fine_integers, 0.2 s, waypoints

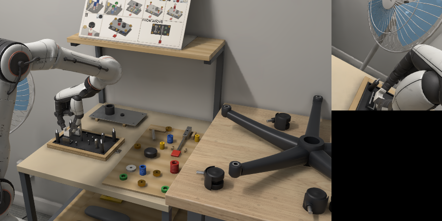R 534 108 76, -8 12 -99, -1 99 12, 8, tips 22 45 177, 22 85 178, 10 64 89, -14 60 80, -31 59 72. Base. Camera -494 -786 785, 81 39 -44, 43 -90 1
53382,10787,7600,294,-30529,-1897,773,2154,4533,17665,2213,8466,17821,956,6408,8918,-1446,6006,7975,-3113,5941,7223,0,0,0

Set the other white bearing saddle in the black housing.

53436,10617,6746,452,-30240,-2557,0,2347,6434,17087,2491,6851,17286,944,6341,8942,-1477,6042,7933,-3009,5848,7280,-19,45,-8
